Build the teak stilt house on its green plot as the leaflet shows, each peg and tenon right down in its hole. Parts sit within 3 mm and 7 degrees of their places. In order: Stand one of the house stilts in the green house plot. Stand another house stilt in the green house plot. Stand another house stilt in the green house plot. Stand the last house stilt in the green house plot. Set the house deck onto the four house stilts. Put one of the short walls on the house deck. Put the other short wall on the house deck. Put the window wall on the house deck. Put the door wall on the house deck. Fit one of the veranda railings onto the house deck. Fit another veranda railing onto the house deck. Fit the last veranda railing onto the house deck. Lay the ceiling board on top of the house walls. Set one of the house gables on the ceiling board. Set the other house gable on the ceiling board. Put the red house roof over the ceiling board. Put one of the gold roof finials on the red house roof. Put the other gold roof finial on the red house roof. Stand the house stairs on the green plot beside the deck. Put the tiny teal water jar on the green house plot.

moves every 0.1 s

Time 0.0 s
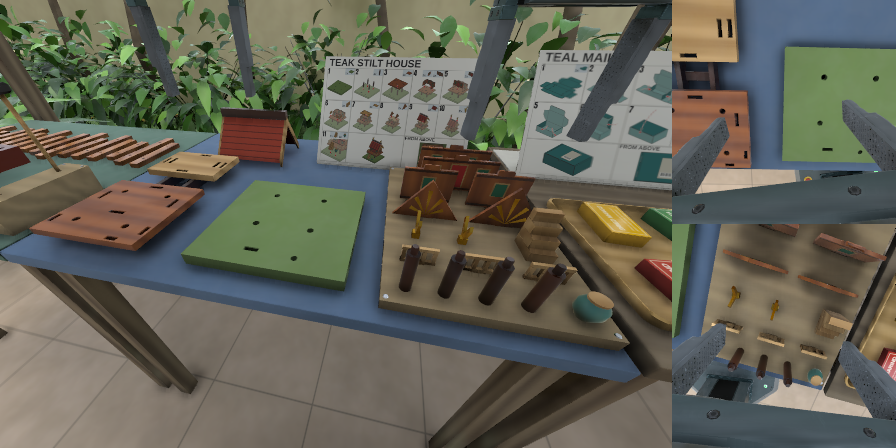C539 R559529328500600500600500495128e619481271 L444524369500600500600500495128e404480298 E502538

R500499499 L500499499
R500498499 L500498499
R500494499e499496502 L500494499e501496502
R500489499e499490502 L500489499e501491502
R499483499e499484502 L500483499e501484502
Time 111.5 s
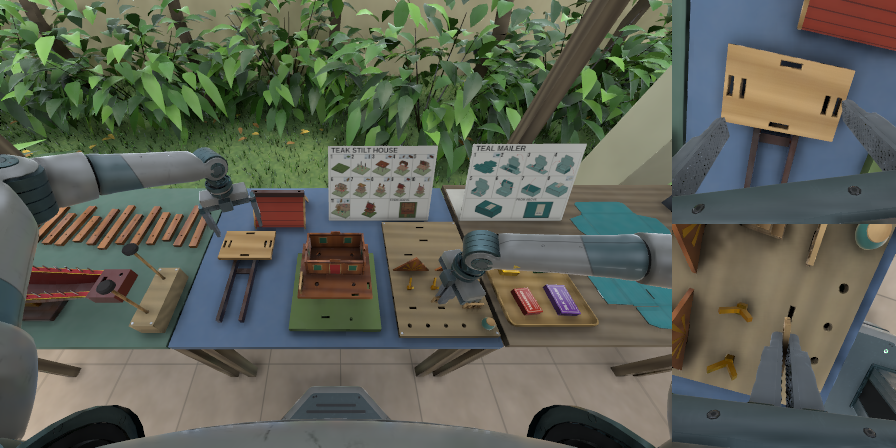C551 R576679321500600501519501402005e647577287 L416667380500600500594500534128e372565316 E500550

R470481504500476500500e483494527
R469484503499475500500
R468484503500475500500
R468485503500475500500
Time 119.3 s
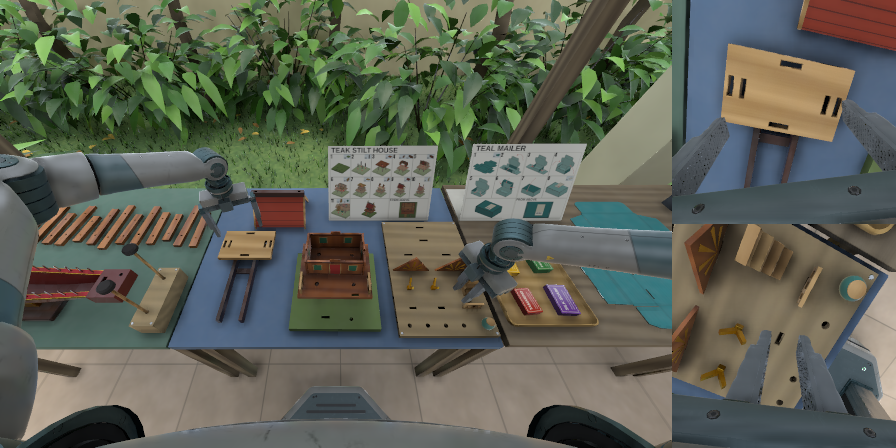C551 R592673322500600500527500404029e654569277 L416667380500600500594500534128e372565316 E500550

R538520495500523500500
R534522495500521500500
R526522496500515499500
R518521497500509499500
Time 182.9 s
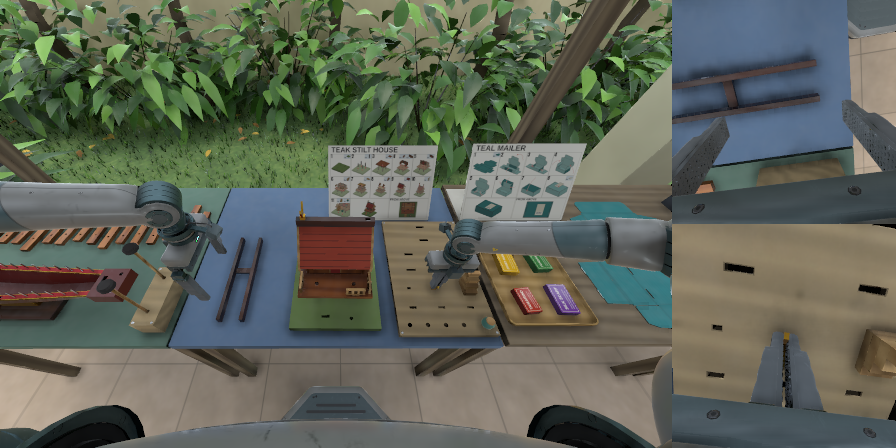C551 R580690337500600500600500500004e640578296 L416652328500600500498500400128e347552289 E500550

hold
R500489499
R499477499
R495461500
R490450501
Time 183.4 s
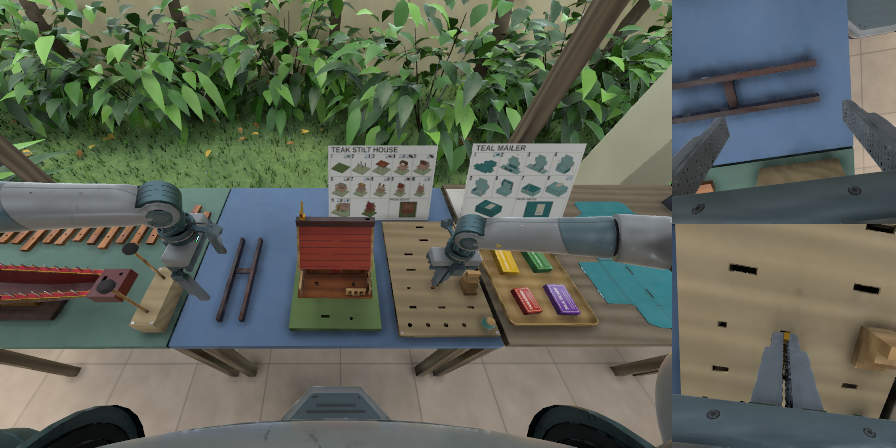C551 R580684337500600500600500500004e642575295 L416652328500600500498500400128e347552289 E500550

R481442503
R472439505e493472516
R465439507
R461440508
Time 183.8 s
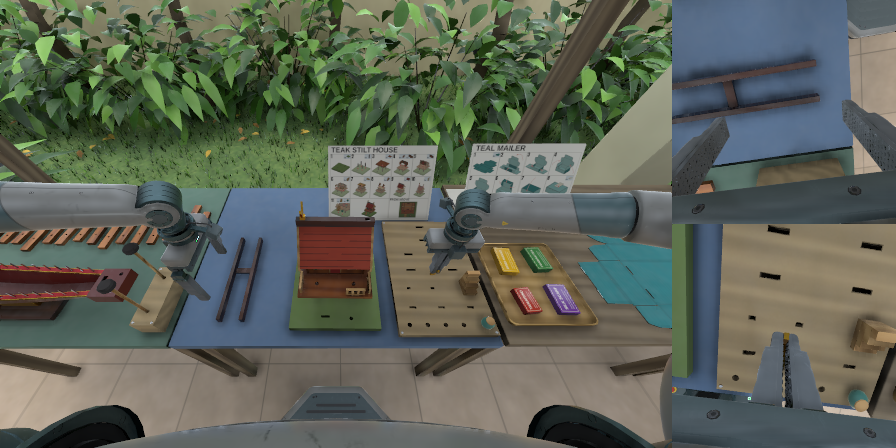C551 R573667339500600501600500500004e641567299 L416652329500600500498500400128e347552290 E500550

R458442509500501500500
R457443509
R456444509
R455444509
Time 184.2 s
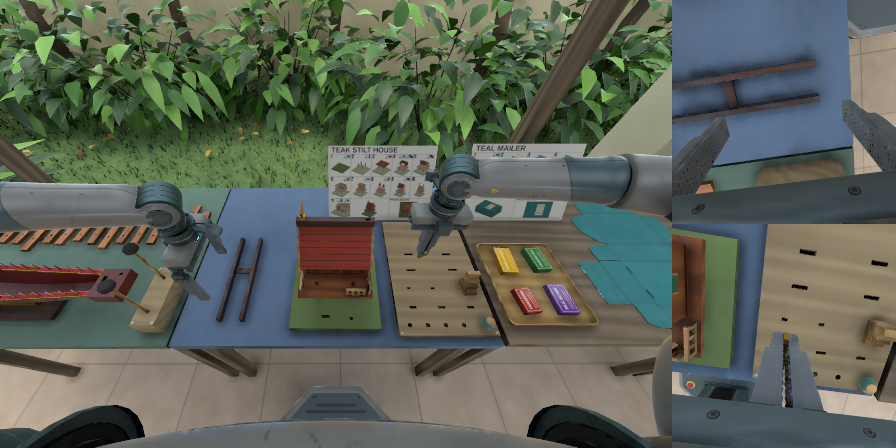C551 R558645343500600501600500499004e633559308 L416652328500600500498500400128e348552289 E500550

R455444509e466470530 Le501500501
R455444509
R456444509
R455445509
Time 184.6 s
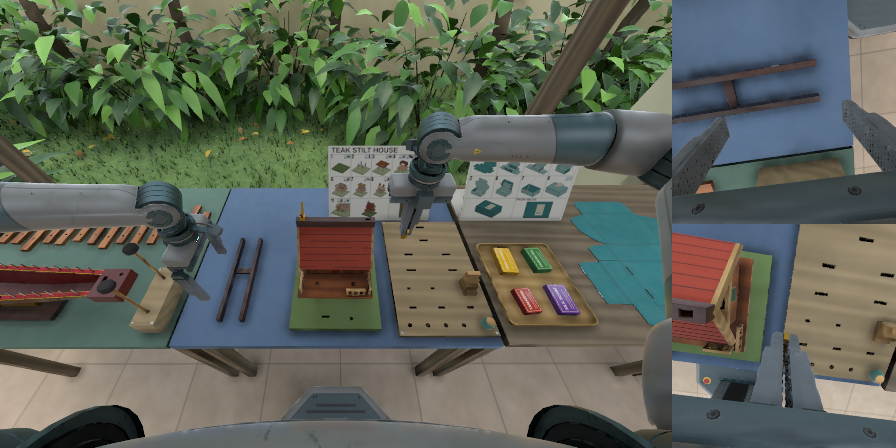C551 R544628346500600501600500499004e622548318 L416652328500600500498500400128e348553289 E500550

R455447510
R455452509500501500500
R458467508
R464485507e466489516
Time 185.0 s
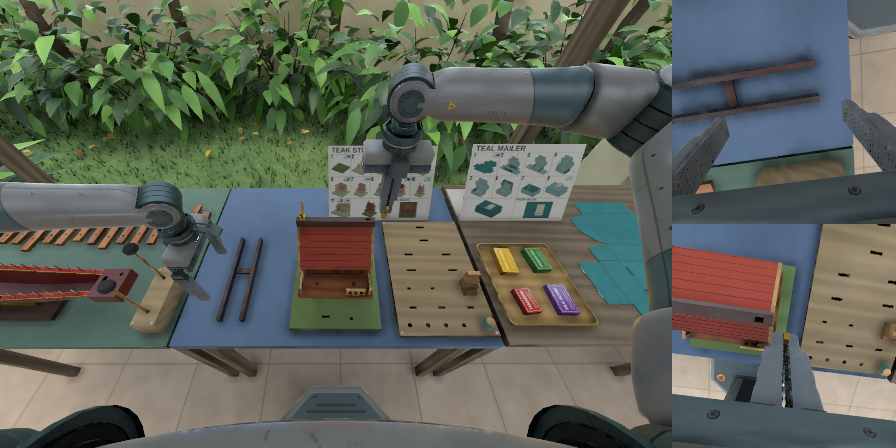C551 R527610350500600500600500498004e609540326 L416652328500600500498500400128e348553289 E500550

R476504505
R486515502
R495515500
hold
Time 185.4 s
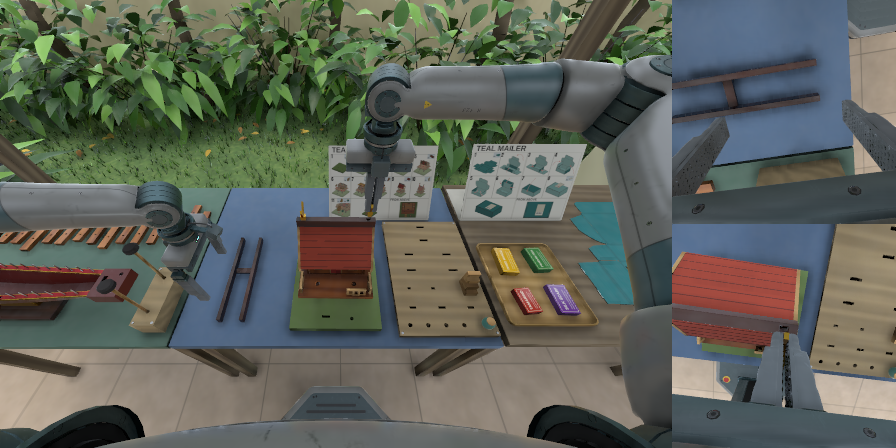C551 R520613351500600500600500498004e602540329 L416652328500600500498500400128e348553289 E500550

hold
hold
hold
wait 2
R502499499
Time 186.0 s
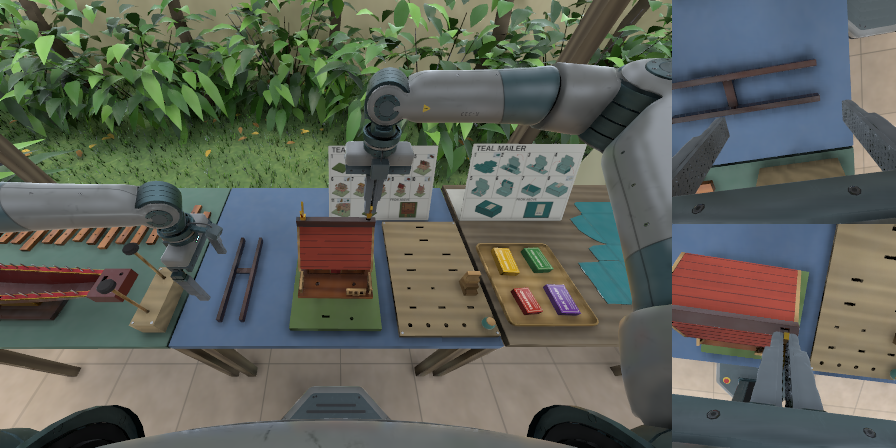C551 R520613351500600500600500498004e602540329 L416652328500600500498500400128e348553289 E500550

hold
R502499499
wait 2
R501503500
R501506501
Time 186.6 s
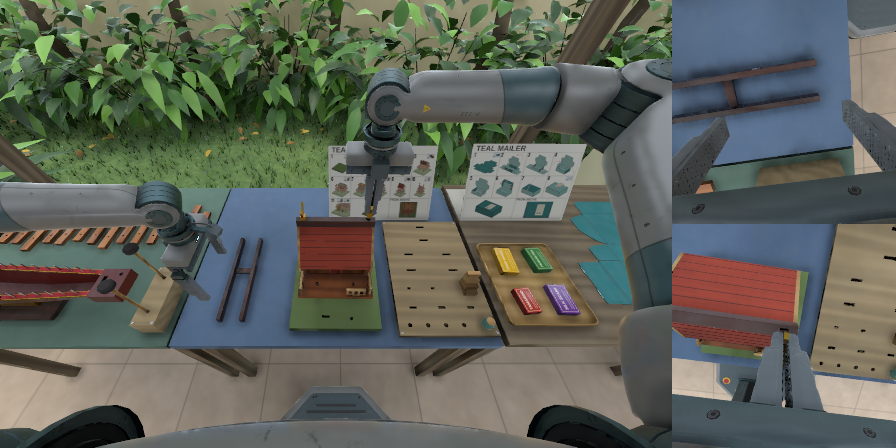C551 R520613352500600500600500498004e602541329 L416652328500600500498500400128e348553289 E500550

R501509501
R501511500
R501511499
R501511499
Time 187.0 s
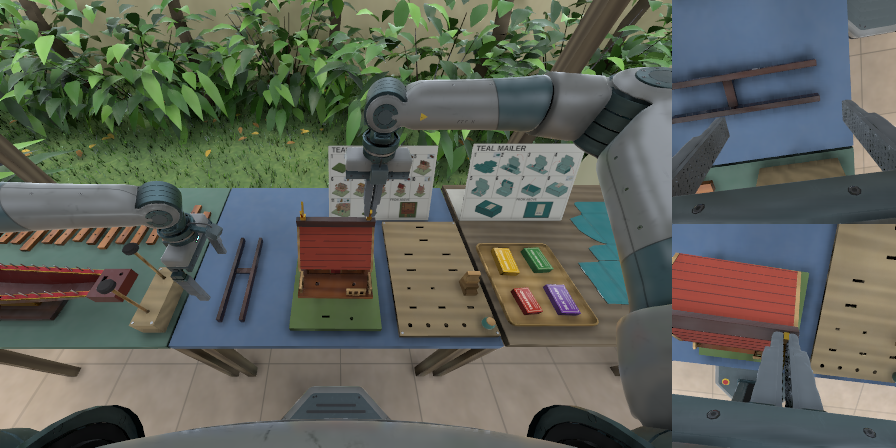C551 R520618352500600500600500498004e602543329 L416652328500600500498500400128e348553289 E500550

hold
hold
hold
R501502499500499500521
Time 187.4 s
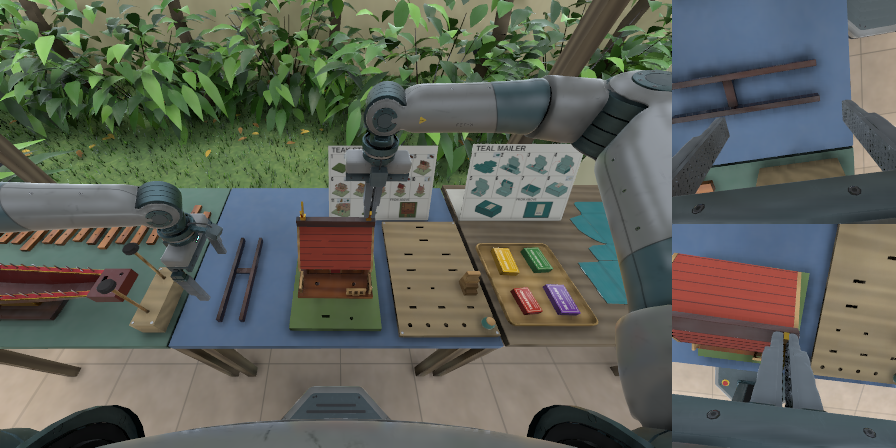C551 R520619352500600501600500498004e602544329 L416652328500600500498500400128e348553289 E500550

hold
hold
hold
R501491498
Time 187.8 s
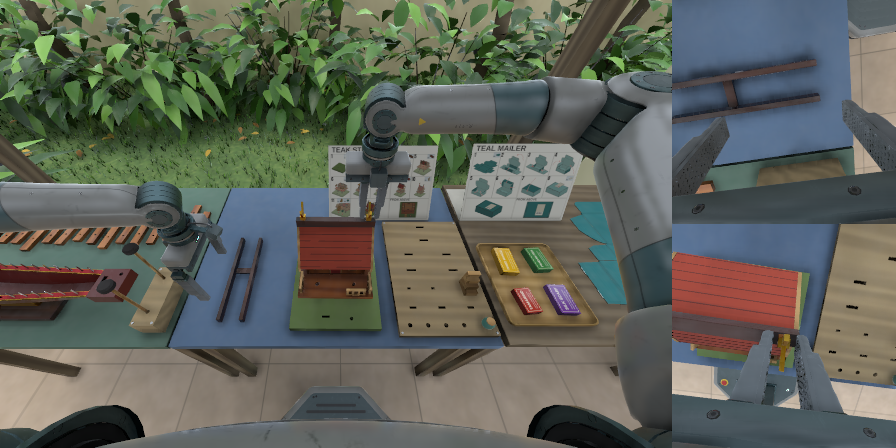C551 R520619352500600500600500499025e602544329 L416652328500600500498500400128e348553289 E500550

R501478498
R502465499
R506456498
R515460497
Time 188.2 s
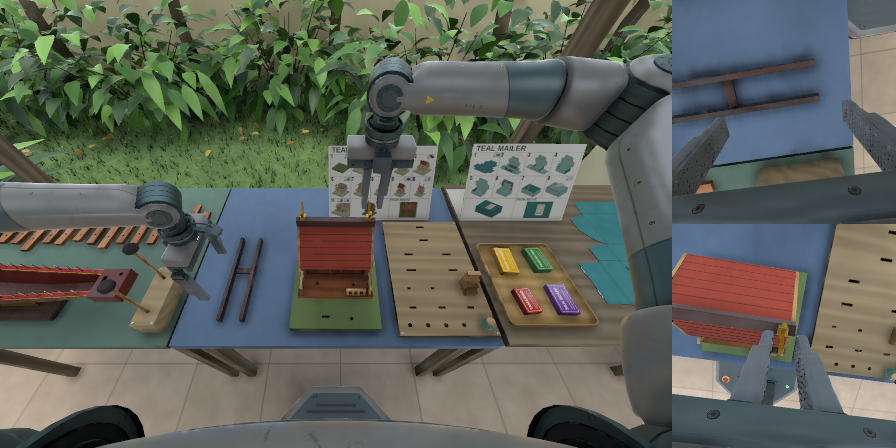C551 R521610352500600500600500499025e603539328 L416652328500600500498500400128e348552289 E500550

R526473495e522485487
R539493493e534496482
R550512491
R557527491
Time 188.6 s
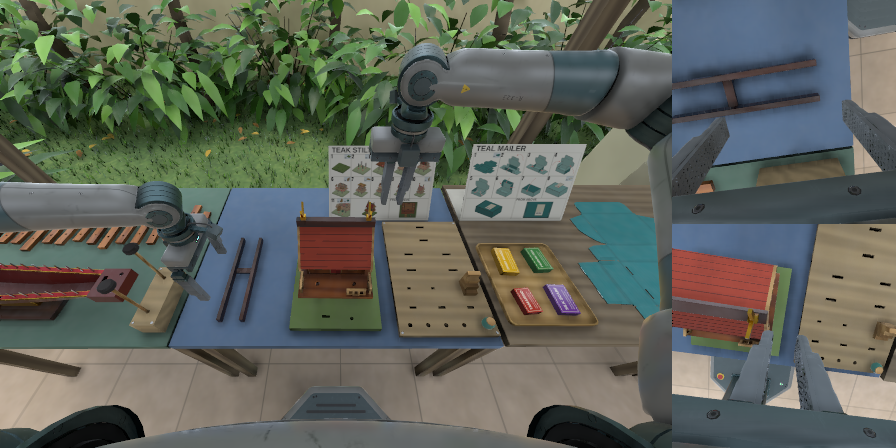C551 R534606350500600501600500499025e613536323 L416652328500600500498500400128e348553289 E500550

R558536490
R557539491500500500508
R556541490
R555541490500500500508e541523466
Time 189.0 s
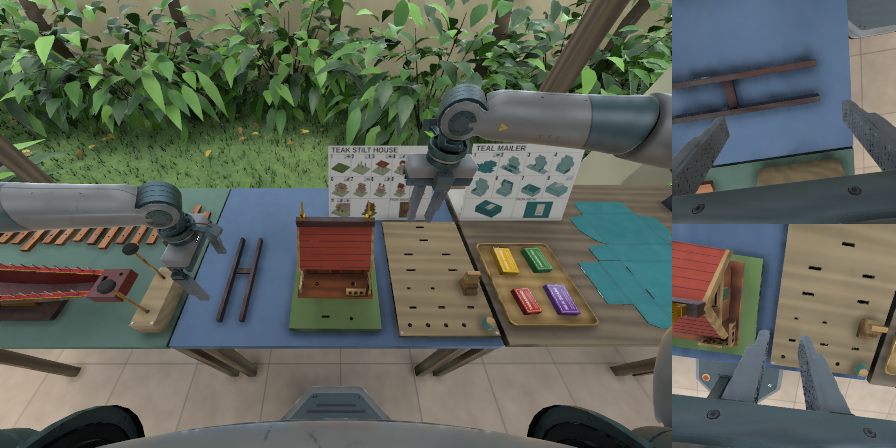C551 R551618348499600501600501499033e628545312 L416652328500600500498500400128e347553289 E500550

R556541490
R555541491500500500508
R555541491
R555542491500500499508
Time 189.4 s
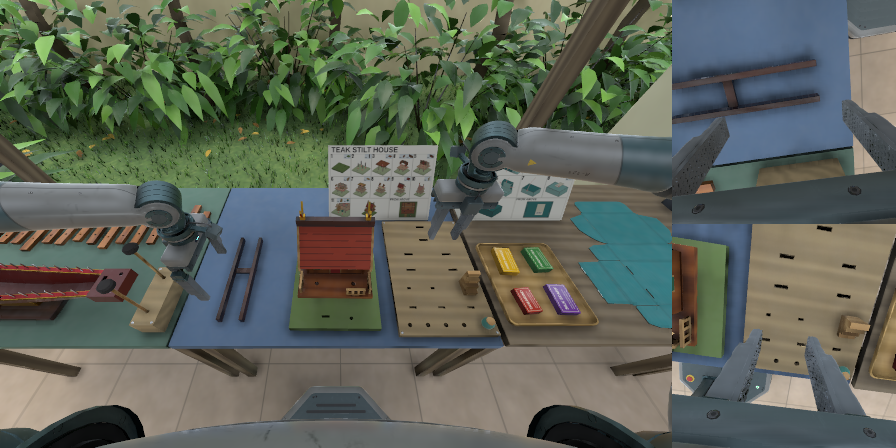C551 R572634345499600500600501499057e641553300 L416652328500600500498500400128e347552289 E500550

R555541491
R555541491500500499507e524515465
R555541491e521511467
R553543490
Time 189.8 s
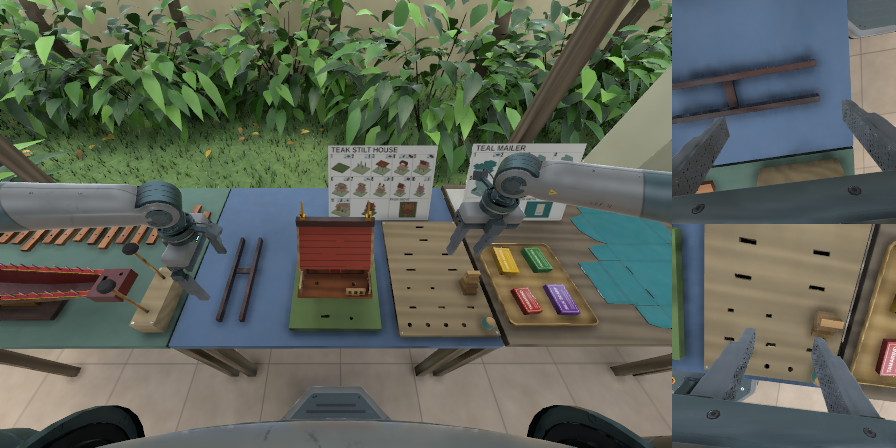C551 R588647342500600500600500499064e650558287 L416652328500600500498500400128e347552289 E500550

R551545491
R546548492
R541550493
R531547495501500500503
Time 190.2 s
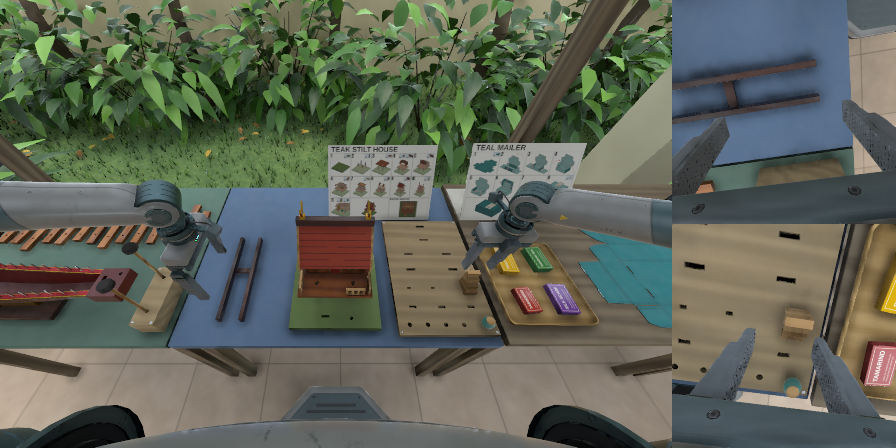C551 R605665339500600500600500499065e654563279 L416651329500600500498500400128e347552289 E500550

R520539496
R510526498
R503513498
R501504499
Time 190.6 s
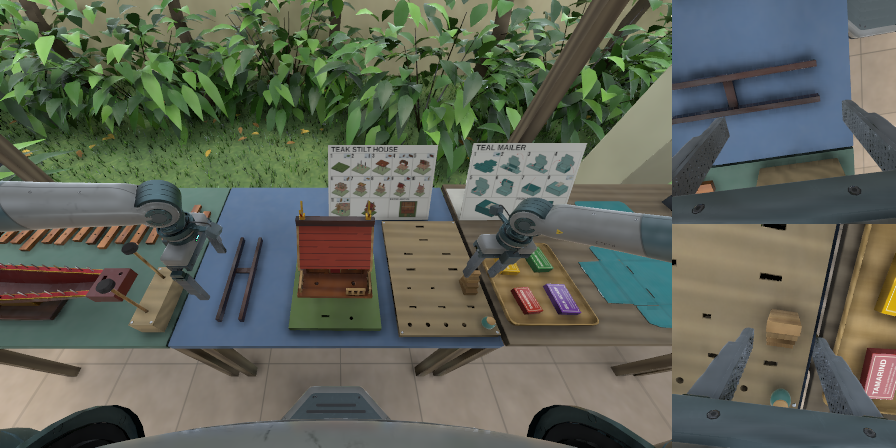C551 R609673339500600500600500499067e654566278 L416651329500600500498500400128e347552289 E500550

hold
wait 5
R498499500
hold
hold
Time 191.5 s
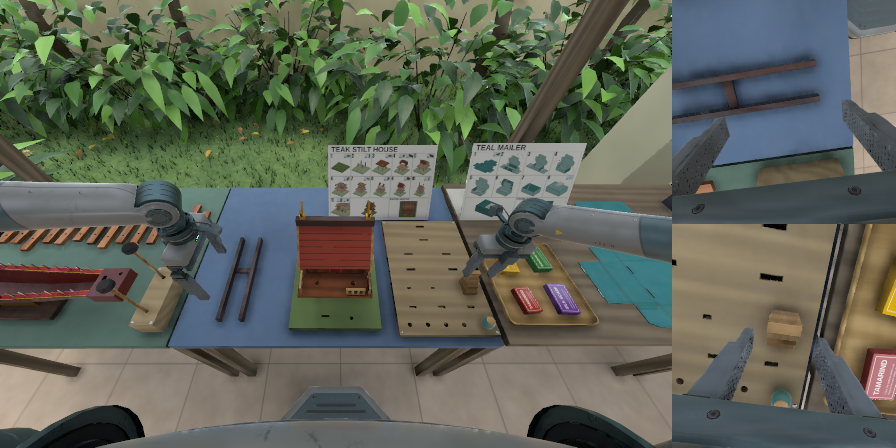C551 R609674339500600500600500499067e654567278 L416651329500600500498500400128e347552289 E500550

R499499499
hold
hold
R500509499
R500520499
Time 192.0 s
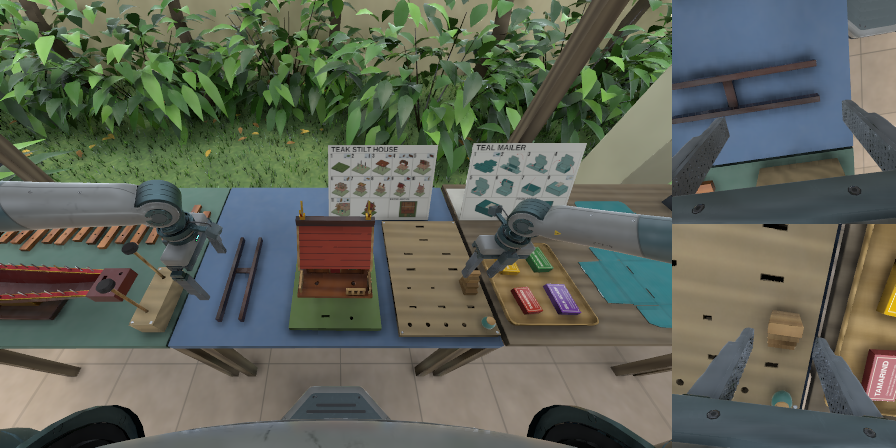C551 R609675339500600500600500499067e654567278 L416651329500600500498500400128e347552289 E500550

R500530499
R500533500e490513514
R499531499
R499526499
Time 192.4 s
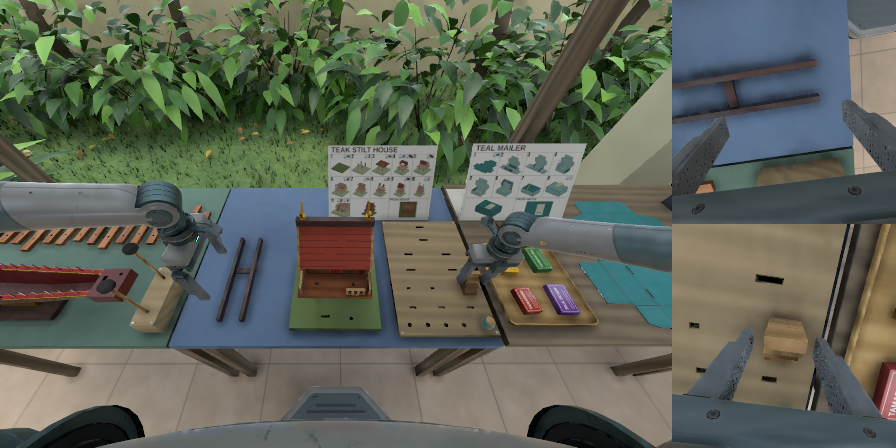C551 R609687339500600500600500499067e652572281 L416652329500600500498500400128e347553289 E500550

R499517499
hold
hold
R500499499500500500460
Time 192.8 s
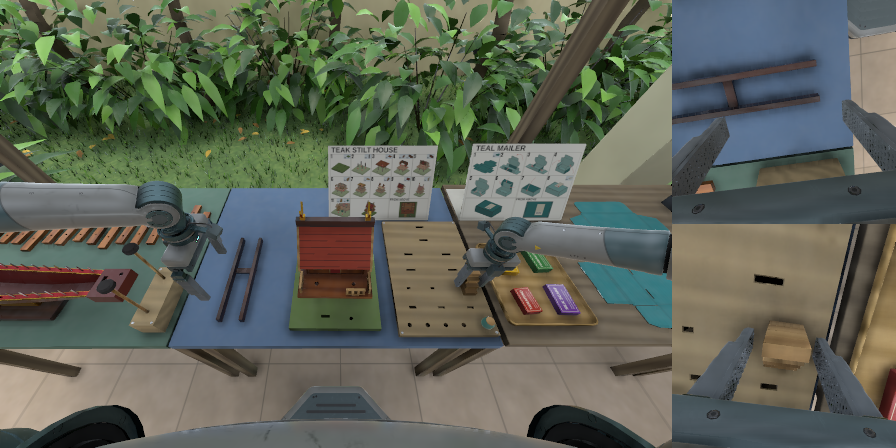C551 R609690339500600500600500499067e651574282 L416652328500600500498500400128e347553289 E500550

R500499499500500500460
R500499499500500500460
R500499500500500500490
R500499499500500500490
R500499499500500500490
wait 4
R500489499
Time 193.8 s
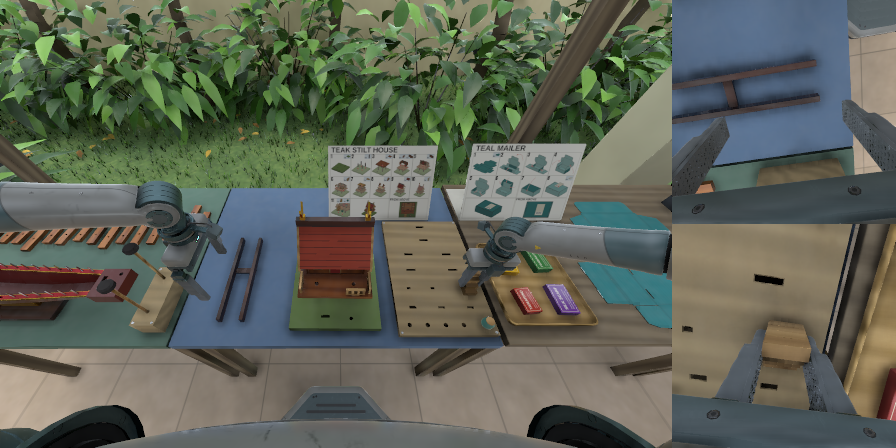C551 R609690339500600500600500499039e651574282 L416652329500600500498500400128e347553289 E500550

R498478499
R493467496
R484464489
R470468481
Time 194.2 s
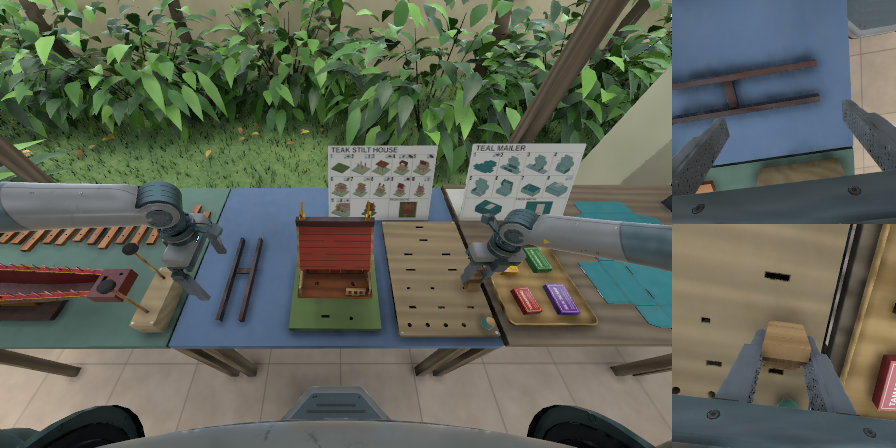C551 R606680337500600500600500499039e652570280 L416652328500600500498500400128e347553289 E500550

R456475472
R446484467
R441491465e488506519
R438497466
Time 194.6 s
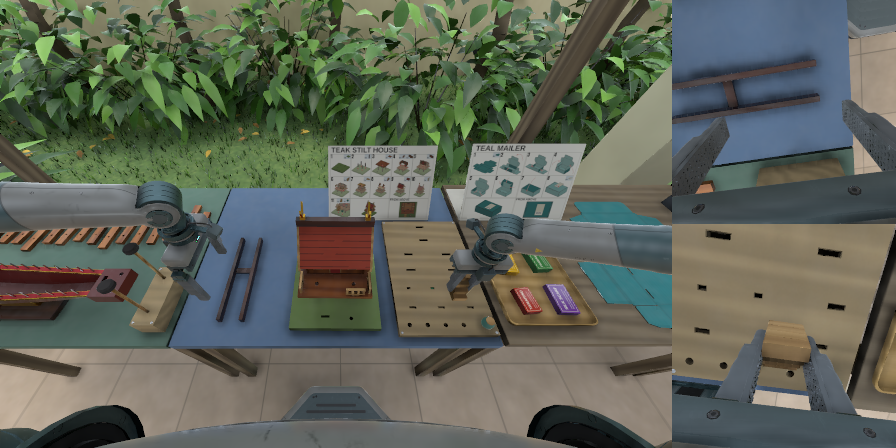C551 R588675327500600501600500499039e652570282 L416652329500600500498500400128e347553290 E500550

R437500467
R437503468
R436503470
R434503474e462525541
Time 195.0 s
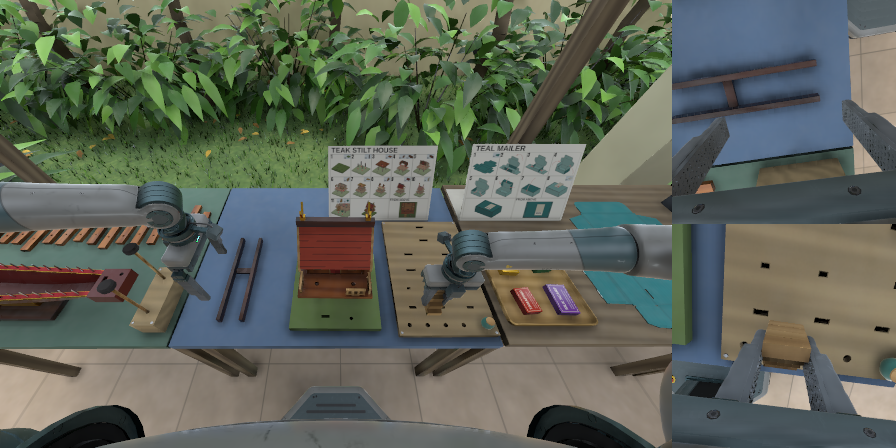C551 R566676317500600500600500499039e644577292 L416652329500600500498500400128e348553290 E500550

R433503477e455526544
R432503481
R432503483
R431503488
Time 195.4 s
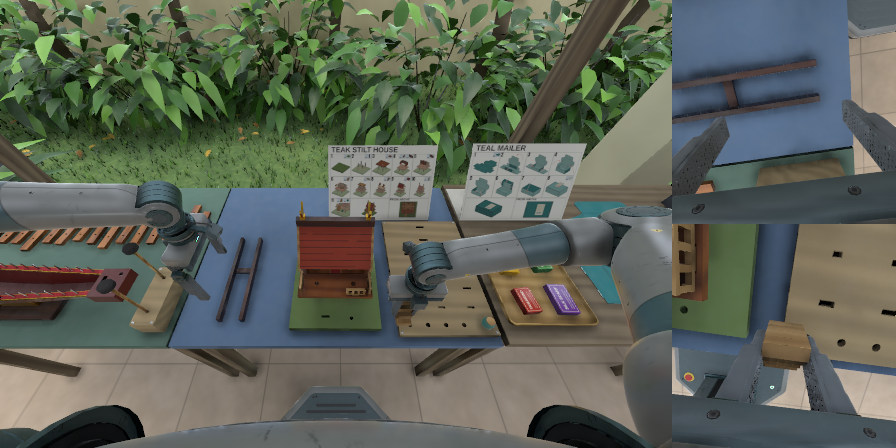C551 R546677311500600500600500499039e628586307 L416652328500600500498500400128e348552289 E500550

R431503492
R430504496
R430503499
R431504503
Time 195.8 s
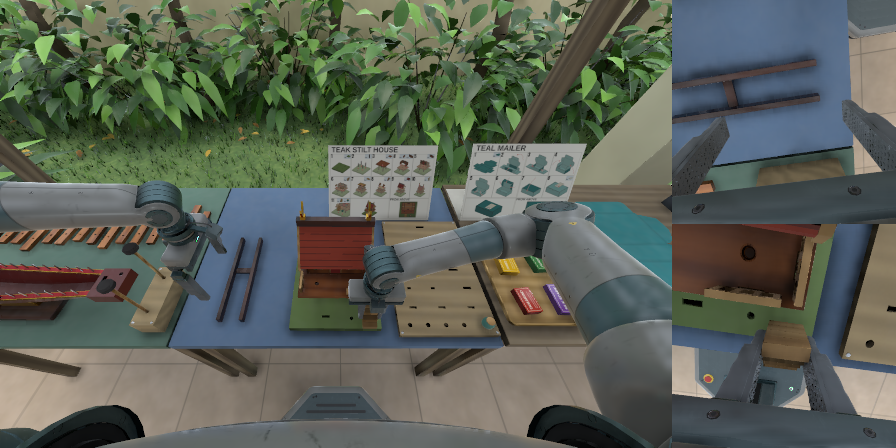C551 R523678310500600500600500499039e605595319 L416652328500600500498500400128e348552289 E500550

R432504506
R434506507
R438508508
R451510507
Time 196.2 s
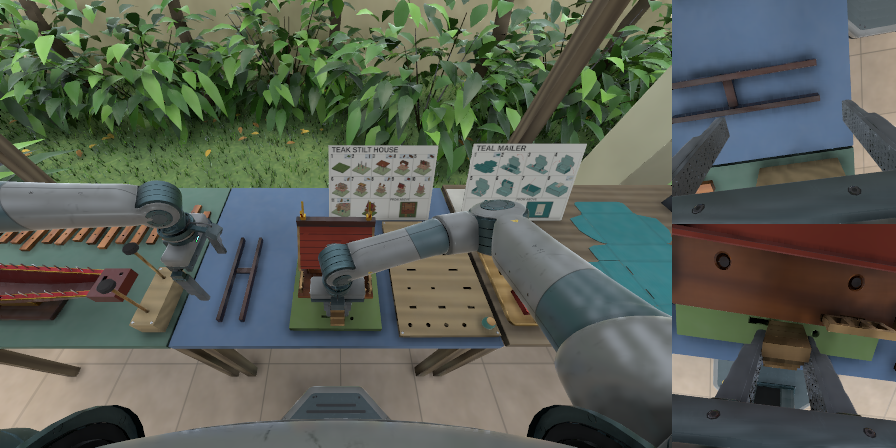C551 R498681313500600500600500499039e583600326 L416652328500600500498500400128e348552289 E500550

R466511505501501501500
R482508503
R493504501
hold
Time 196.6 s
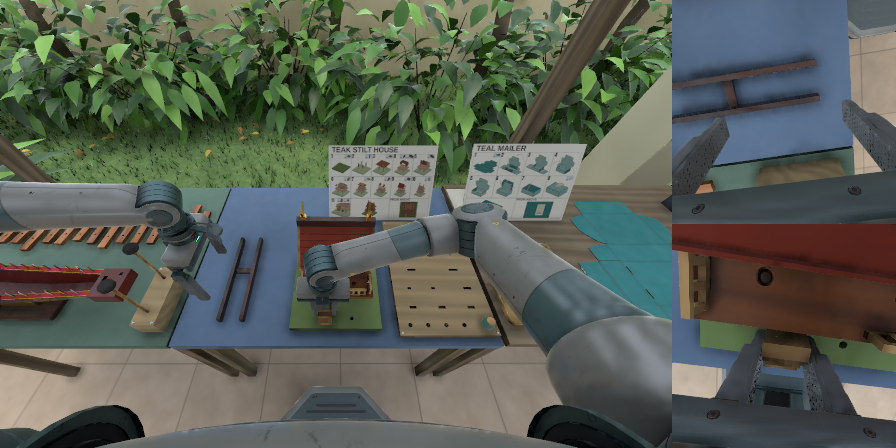C551 R491684314500600500600500498039e574602326 L417652328500600500498500400128e348552289 E500550

hold
hold
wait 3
R502499499
hold
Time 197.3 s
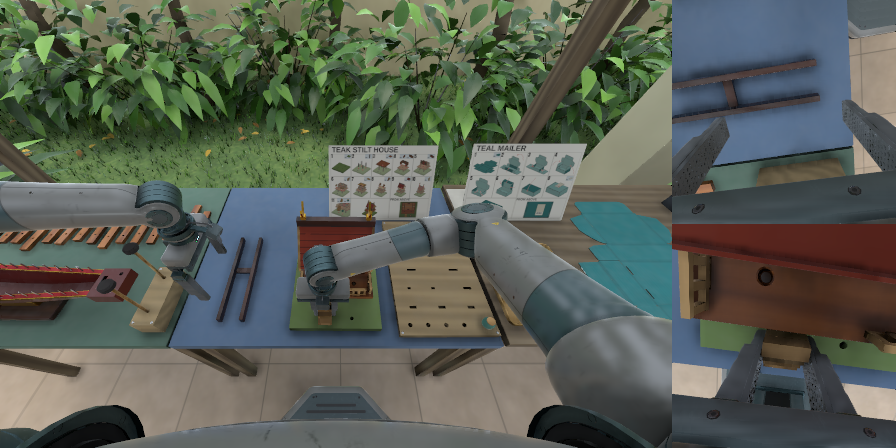C551 R491684314500600500600500498039e574602326 L416652328500600500498500400128e348552289 E500550

hold
hold
R501502502
R501505505500499499500
R502508505
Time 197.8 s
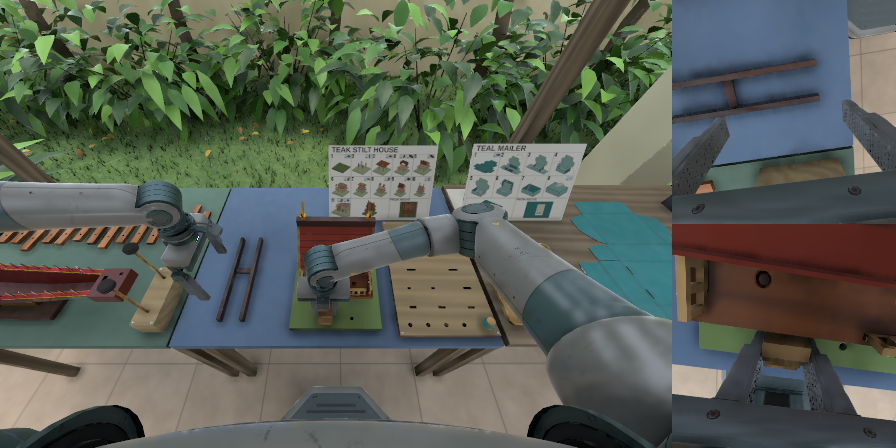C551 R491684314500600500600500499039e574603326 L416652328500600500498500400128e348552289 E500550

R501510503
R501511501
R501510500
R501507500
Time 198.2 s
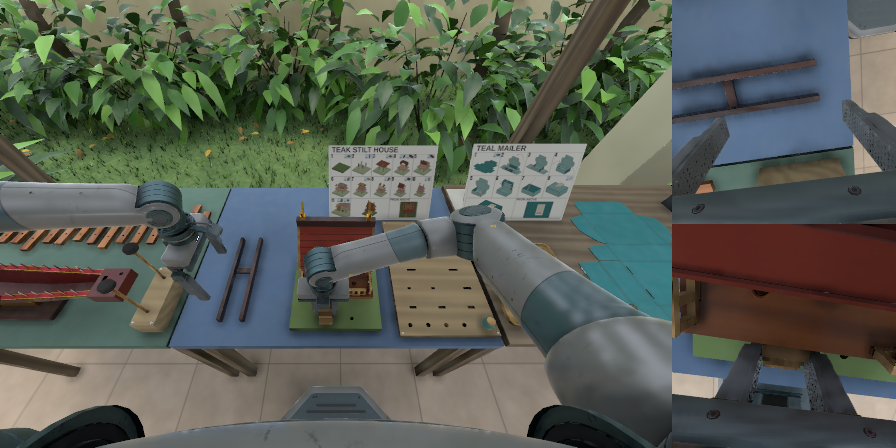C551 R491689316501600500600499499039e573604325 L416652328500600500498500400128e348552289 E500550

hold
hold
hold
R501502499500500500520
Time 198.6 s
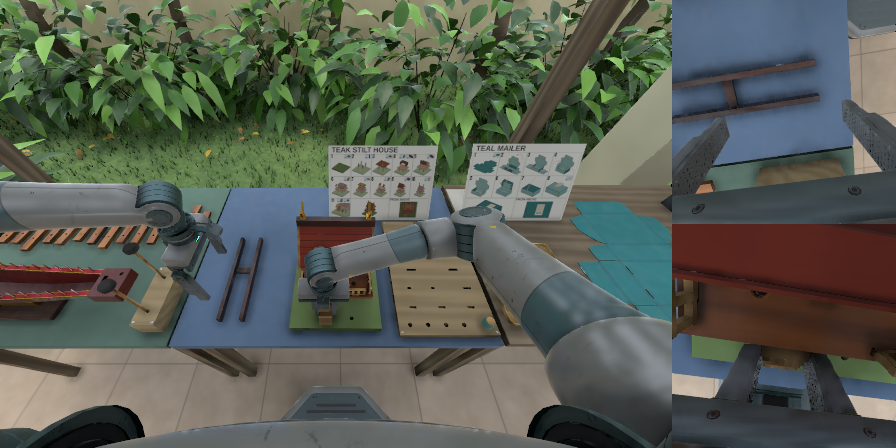C551 R491689316500600500600500499039e574604325 L416652329500600500498500400128e348553290 E500550

hold
R501502499
hold
R501491499
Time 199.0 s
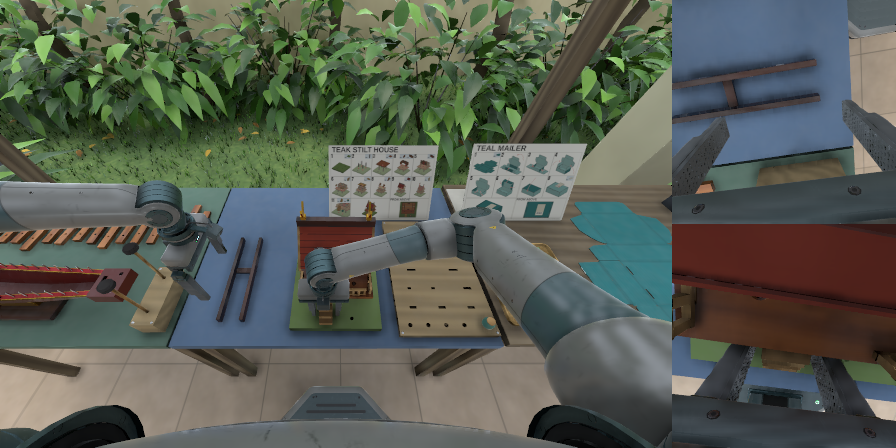C551 R491690316500600500600500499059e574605325 L416652328500600500498500400128e348552289 E500550

R501478499
R501464499
R501453499
R507450497
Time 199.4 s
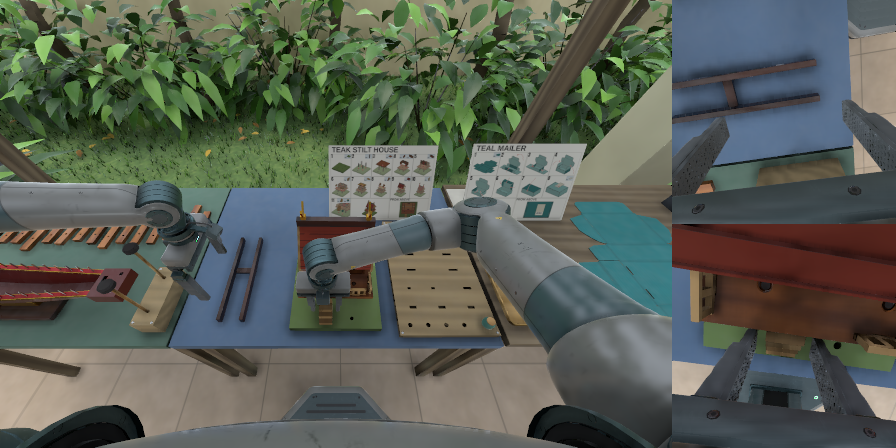C551 R491678316500600500600500499059e574599327 L416652328500600500498500400128e348552289 E500550

R517453495
R532463491
R548475487
R560486484
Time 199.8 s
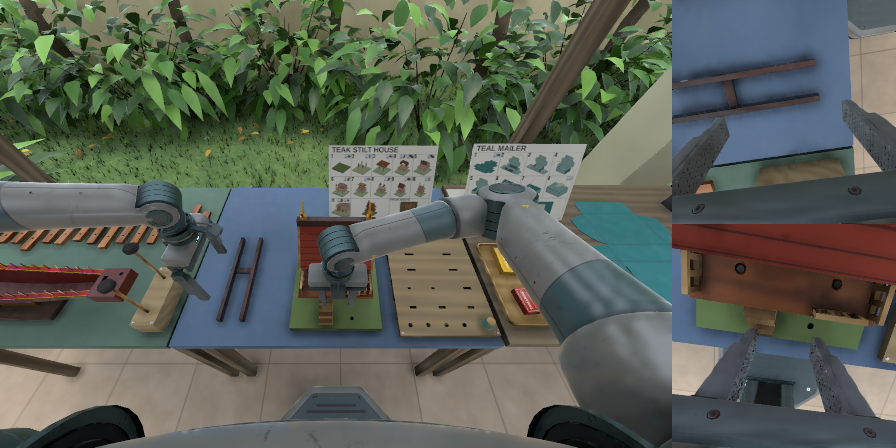C551 R503666313500600501600500499059e583592329 L417652328500600500498500400128e348552289 E500550

R566495483
R568500484
R568504485
R568506486e568488467
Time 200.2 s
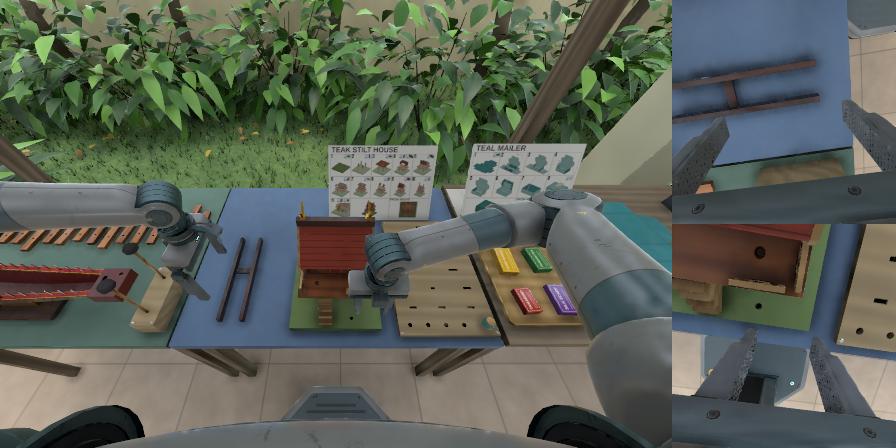C551 R525666308500600500600500499059e605589322 L416652328500600500498500400128e348552289 E500550

R569507487
R569506489
R570506490
R569506493
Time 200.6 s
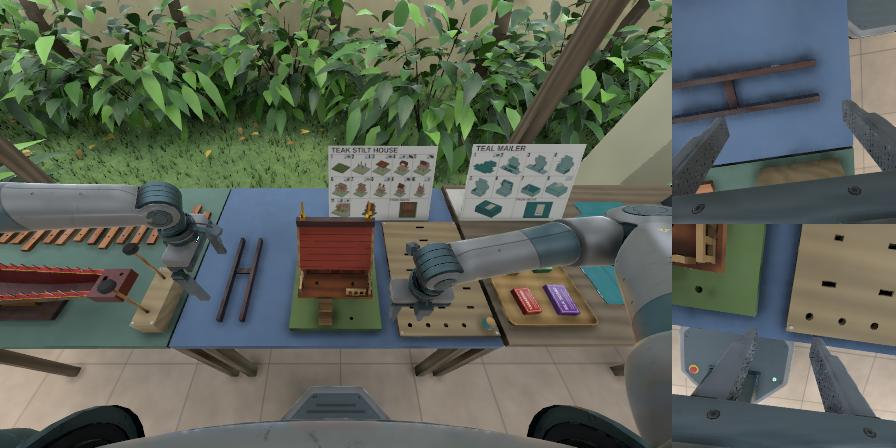C551 R545668305500600500600500499059e628585307 L416652328500600500498500400128e348553289 E500550

R570506494
R569506497
R570506498
R569507501e543473441
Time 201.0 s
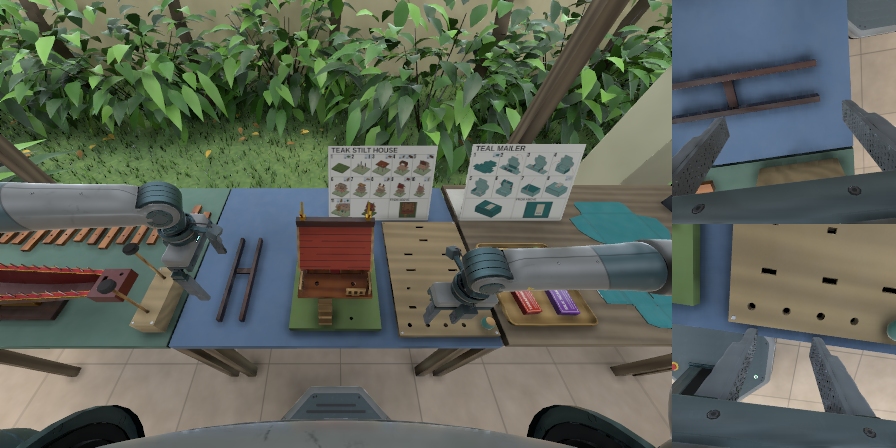C551 R571671303500600500600500500059e647577287 L416652329500600500498500400128e347553289 E500550

R570507503e535473444
R569507504
R568508505
R566512505
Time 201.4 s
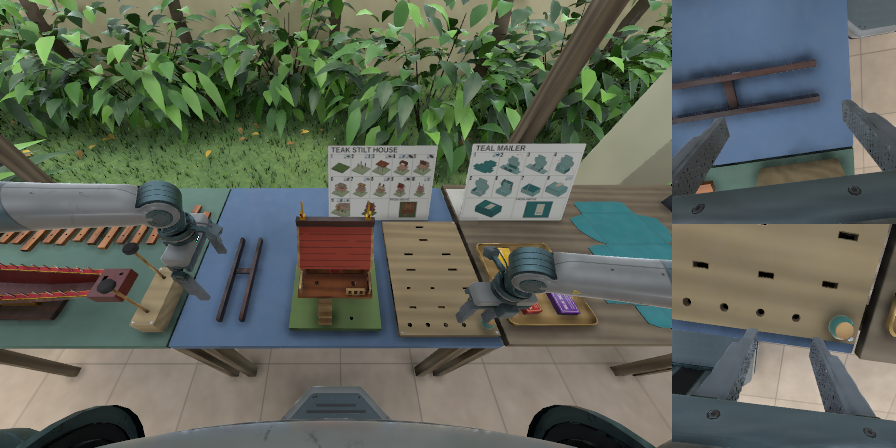C551 R595674305500600500600500499059e658568267 L416652329500600500498500400128e347553290 E500550

R563516506
R552520505
R537521504
R521518502
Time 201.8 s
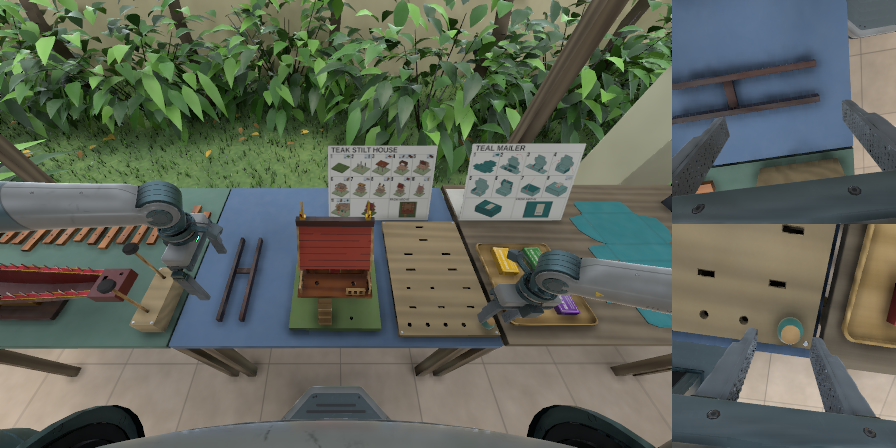C551 R611681307500600500600500499059e662566257 L416652329500600500498500400128e347553290 E500550

hold
hold
R500500499
hold
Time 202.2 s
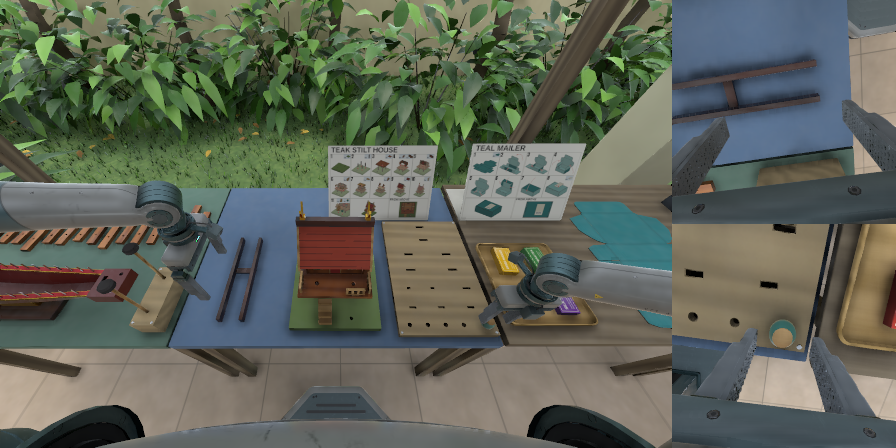C551 R613683307500600500600500499059e662567257 L416652329500600500498500400128e347553290 E500550

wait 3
R499499499
R498499499
hold
hold
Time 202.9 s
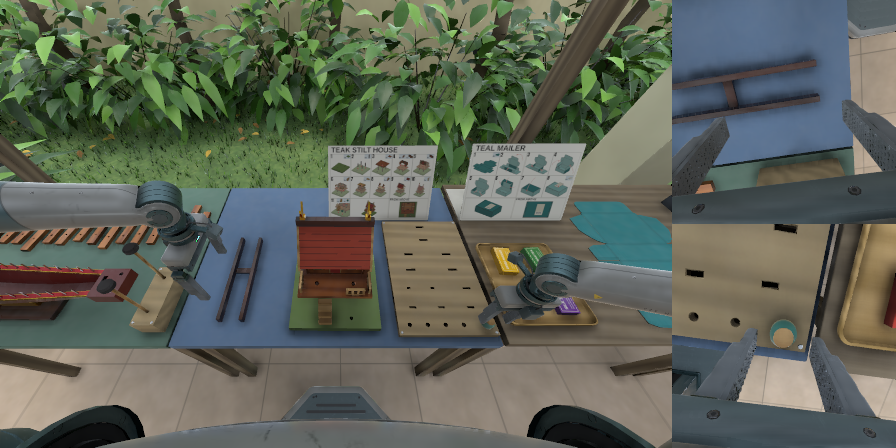C551 R613683307500600500600500499059e662567257 L416652329500600500498500400128e347553290 E500550

hold
R499510500
R499521500
R499528500
R500527501501499501500
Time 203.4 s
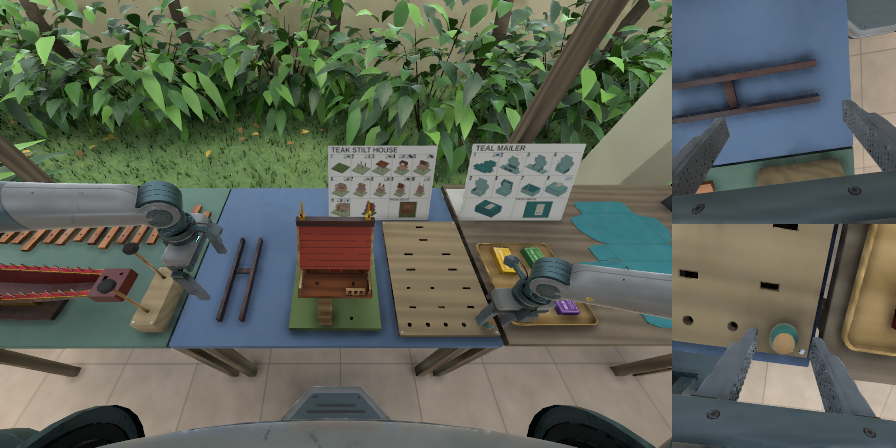C551 R612688307500600500600500499059e661569260 L416652329500600500498500400128e347553290 E500550

R500518500
hold
hold
R499499499500500500460
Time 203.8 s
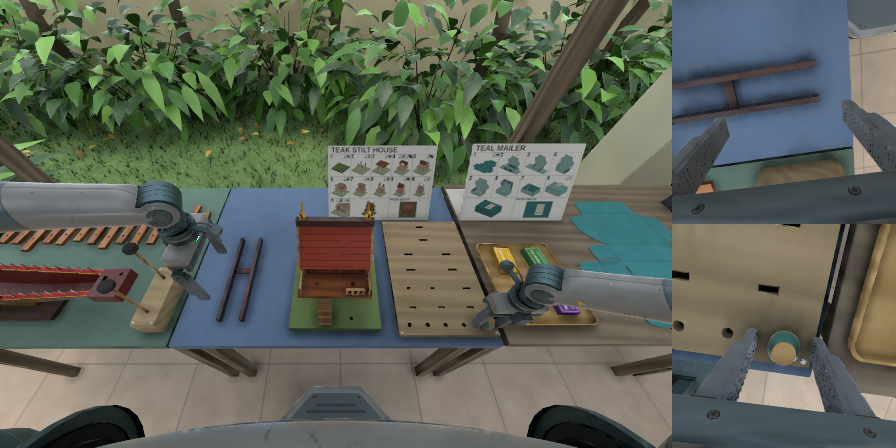C551 R612693307499600501600501500059e660571261 L416652329500600500498500400128e347553290 E500550

R500499499500500500460
R500499500500500500460
R500499500500500500467
hold
hold
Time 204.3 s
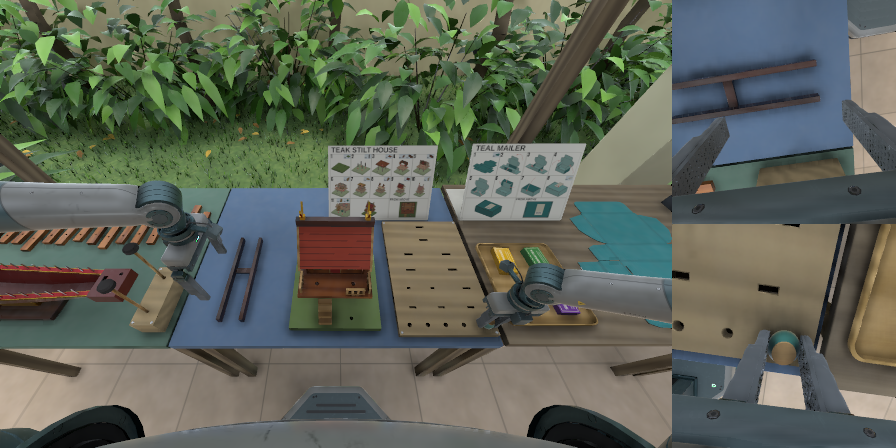C551 R612693307499600500600501500032e660571261 L416652329500600500498500400128e347553290 E500550

R499489499
R498479499e503489496
R489470500
R477469500
